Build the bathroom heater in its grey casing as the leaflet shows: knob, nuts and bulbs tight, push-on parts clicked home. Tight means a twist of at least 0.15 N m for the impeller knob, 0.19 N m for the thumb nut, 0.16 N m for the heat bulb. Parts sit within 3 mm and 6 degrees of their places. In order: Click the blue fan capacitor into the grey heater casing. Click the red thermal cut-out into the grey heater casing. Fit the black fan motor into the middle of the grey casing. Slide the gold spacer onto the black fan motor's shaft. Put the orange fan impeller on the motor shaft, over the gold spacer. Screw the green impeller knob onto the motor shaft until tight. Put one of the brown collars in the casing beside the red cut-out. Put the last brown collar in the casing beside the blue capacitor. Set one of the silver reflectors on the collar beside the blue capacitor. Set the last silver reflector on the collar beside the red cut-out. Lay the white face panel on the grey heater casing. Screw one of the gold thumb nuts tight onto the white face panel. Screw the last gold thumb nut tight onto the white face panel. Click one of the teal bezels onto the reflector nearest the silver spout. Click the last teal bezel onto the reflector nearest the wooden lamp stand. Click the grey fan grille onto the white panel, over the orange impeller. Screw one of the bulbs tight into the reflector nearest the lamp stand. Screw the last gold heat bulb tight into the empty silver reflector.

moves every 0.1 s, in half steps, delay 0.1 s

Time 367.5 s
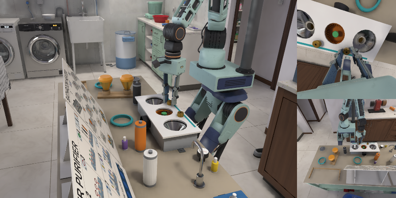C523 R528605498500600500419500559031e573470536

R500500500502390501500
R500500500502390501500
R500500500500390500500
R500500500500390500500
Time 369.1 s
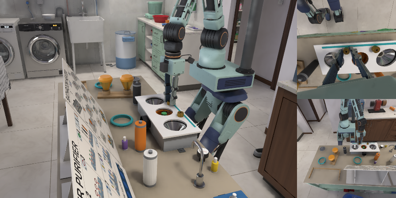C523 R528604498501600500550500413024e562469545

hold
hold
R500500500500526500500
R500500500500572500500e516500489
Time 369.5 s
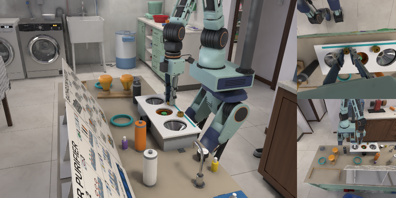C523 R528604498501600500549500413022e562469545

R500500500500602500500
R500500500500610500500
R500500500500610500500
R501500498500610500500
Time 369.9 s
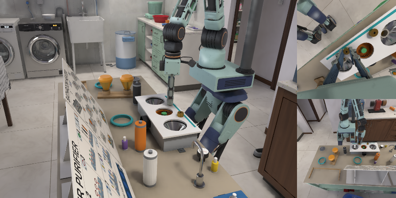C523 R528604498501600500484500401022e565469542

R501500498500612500500
R500500497500612500500e519500484
R500498497500610500500
R500498497500612500500
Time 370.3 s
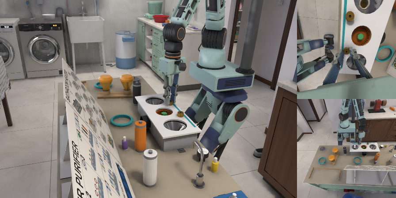C523 R528605498501600500416501446022e568469540

R500498497500612500500
R500498497499612502500
R500498497499610502500e520502483
R500498497498610499500
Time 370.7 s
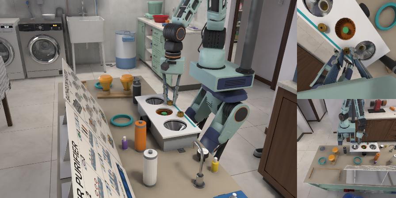C523 R528605498501600501404500529022e571469537

R498498496500612500500
R497498498499612502500e524508481
R497498498499612502500
R497498498499610502500
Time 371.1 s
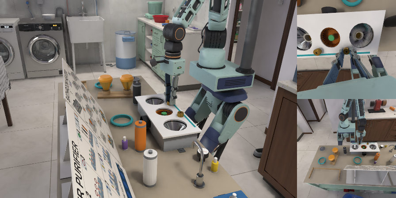C523 R528605498501600501459500591022e576471533

R497498498499610502500
R498498499499612502500e531512476
R498498499499612502500
R498498499500610500500
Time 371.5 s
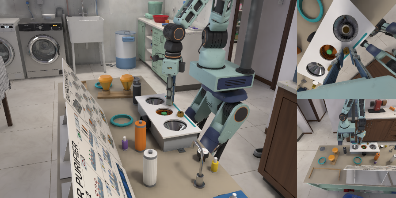C523 R528605498501600500541499591022e582473528

R498498499500612500500
R498498499500612500500
R498498499500586500500e530520473
R498498499502540501500
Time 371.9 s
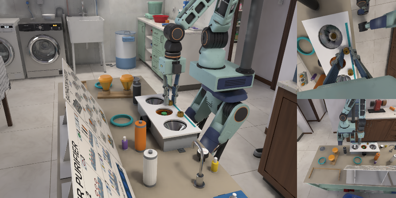C523 R528605498501600500596499529022e588476522

hold
R498498499499500502500
hold
hold
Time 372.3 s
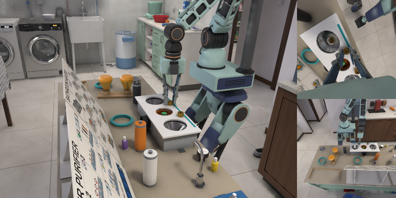C523 R528605498501600500599499511022e590478520

R498498499500546500500
R498498499500584500500
R498498499500560500500
R498498499500524500500
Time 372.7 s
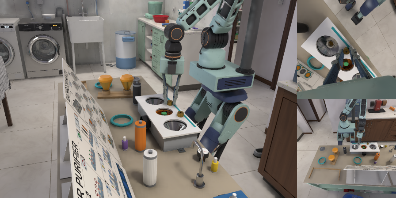C523 R528605498501600500598499480022e593480517

hold
hold
R500498500499502502510
R500498500499502502509
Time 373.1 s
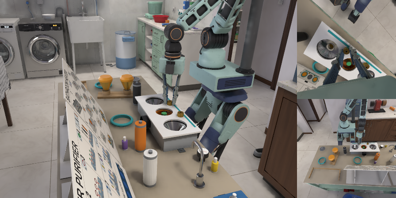C523 R528605498501600500596499470023e594481516

hold
hold
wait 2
R500500500
hold
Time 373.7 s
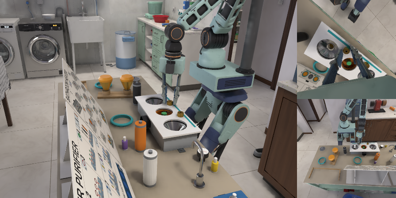C523 R527604498500600500595500470032e594481517

hold
R500502500
hold
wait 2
R500484500
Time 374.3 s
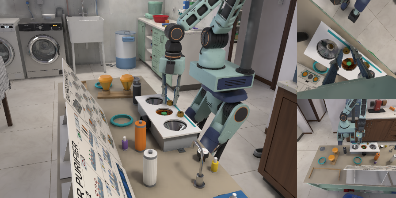C523 R527605498500600500595500470032e594481516

R498466499500498500500
R493444500500486500500
R484430498503472500540
R468430496503454500540
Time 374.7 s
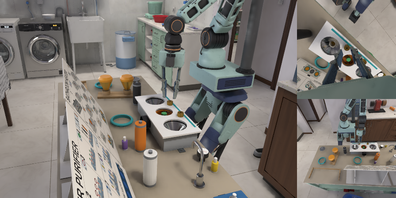C523 R526595498500600500597500477032e595478521

R453440492502436501540
R437456490500428500540e454490508
R428470489500428500540
R422486487500428500540
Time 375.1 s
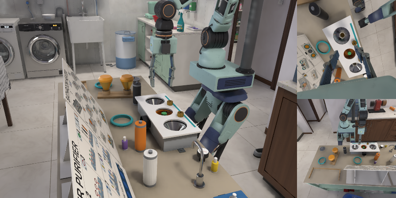C523 R515584496500600500597500525070e589474526

R422496487500430500533
R422500487502430501500
R424506488502430501500
R425514486499428502500
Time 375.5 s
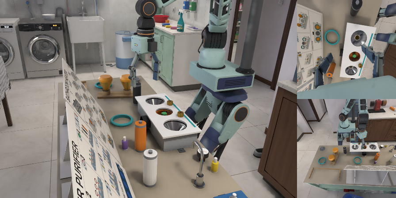C523 R496583492501600501565499576110e571478521

R427524488497428500500e438530483
R433536490499430502500
R443550490499430502500
R454562491499430502500
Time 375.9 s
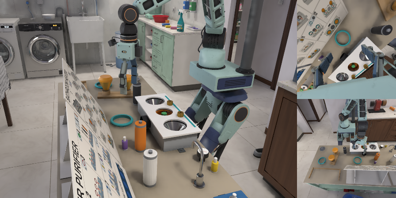C523 R483589490501600501522499597110e560484518

R466570495499432502500
R481576496499442502500
R490578497499456502500
R496570499499476502500
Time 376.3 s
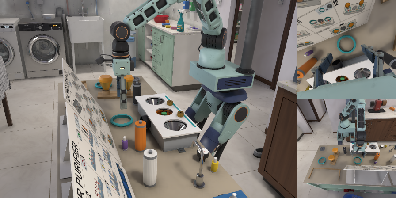C523 R476605488501600500475500597110e548491516

R500558500
R502540501e494518485
R500524500
R500512500
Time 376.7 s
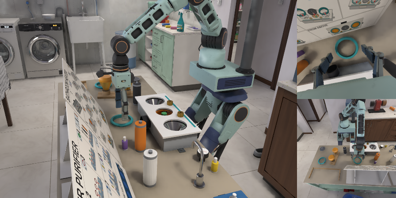C523 R476616489500600500469500595110e544496513

hold
hold
hold
R500506500
R500516500
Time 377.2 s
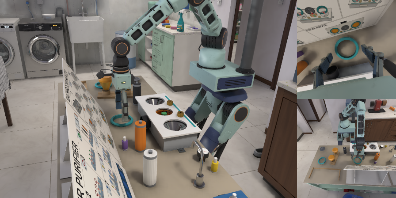C523 R476617489500600500469500595110e544497513

R500524500
R500526500
R499520502
R500514500
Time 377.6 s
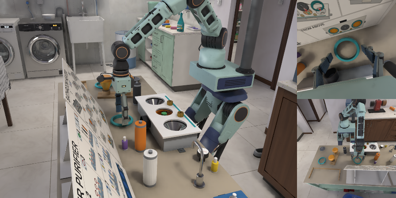C523 R476623489500600500469500595110e542500511

hold
hold
hold
R500500500500500500482
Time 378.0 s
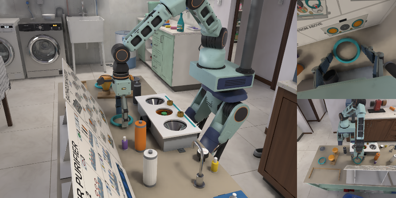C523 R476624489500600500469500595110e542500511

hold
hold
hold
hold
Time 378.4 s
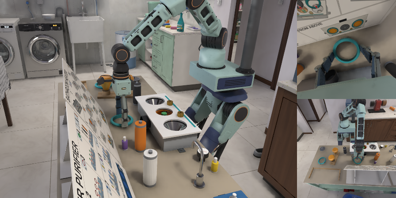C523 R476624489500600500469500595099e542500511

R500500500500500500492
R500492500
R500478500
R504454498
R511428496
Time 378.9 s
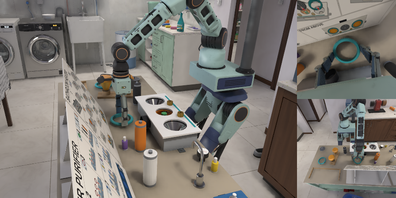C523 R476621489500600500469500595099e542499512

R522414487
R538418476
R557432460503498500500
R576450449e562472497
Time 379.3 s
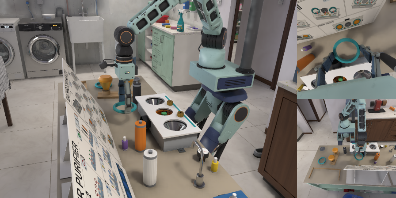C523 R481605486500600499469501595099e550490516

R589472441501498498500e563480492
R596490435
R602498431498498499500
R600500433
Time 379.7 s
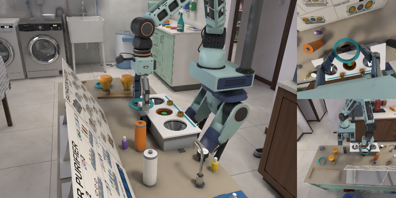C523 R500597473500600500468500595099e564485515

R597500437
R588500443501498498500
R572502451
R557510460498498499500
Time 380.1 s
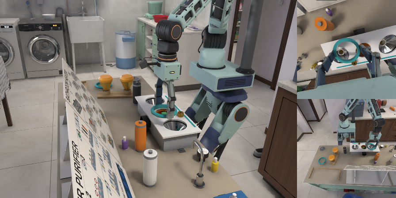C523 R521597460500600500467499594099e575483513

R536514475
R516516489
R504514498
R500508500
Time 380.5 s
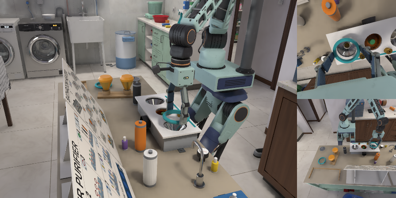C523 R529600454500600500466500594099e578485511

hold
hold
R499510502e506508492
R496520502e504512488
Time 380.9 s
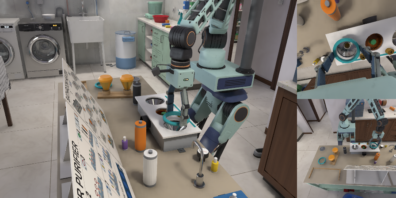C523 R529601454500600500466500594099e579486510

R497524500e497510490
R499520502
R502516501
R500514500
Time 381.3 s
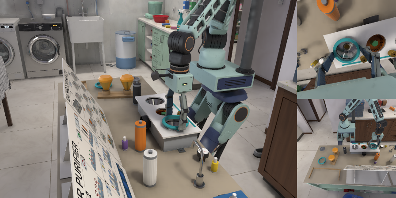C523 R529606454500600500466500594099e578487509

hold
hold
hold
hold
R500502500500500500510
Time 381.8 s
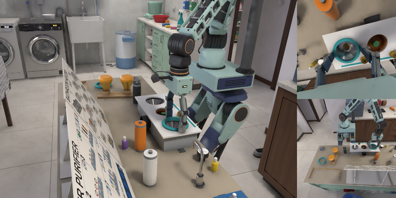C523 R529607454500600500466500594099e578488508

R500502500500500500508
hold
hold
R500494500
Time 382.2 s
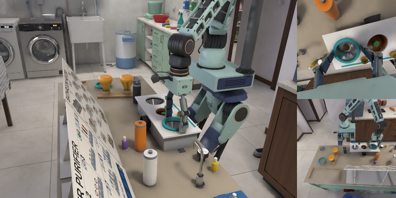C523 R529607454500600500466500594107e578488508

R500486500
R500480500
R500482500
R500488500
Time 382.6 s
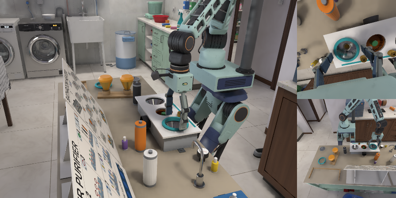C523 R529604454500600500466500594107e578487509

hold
hold
R500500500500500500471
hold
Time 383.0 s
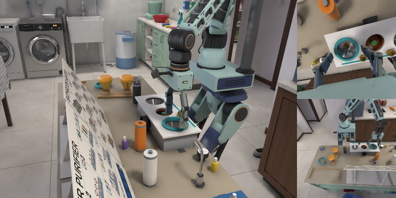C523 R529603454500600500466500594107e578486510

hold
hold
hold
hold
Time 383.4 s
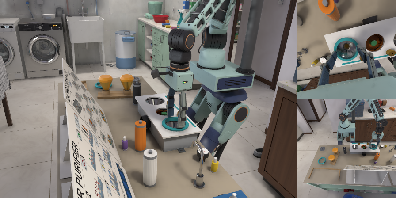C523 R529603454500600500466500594078e578486510

R500502500
R500506500
R500512500
R500518500
R500520500
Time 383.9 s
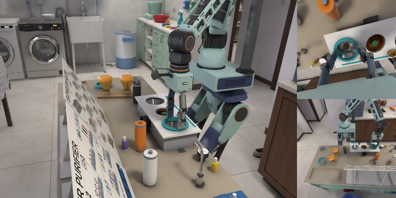C523 R529605454500600500466500594078e578487509

R500526500
R500530500
hold
R500526500500500500507
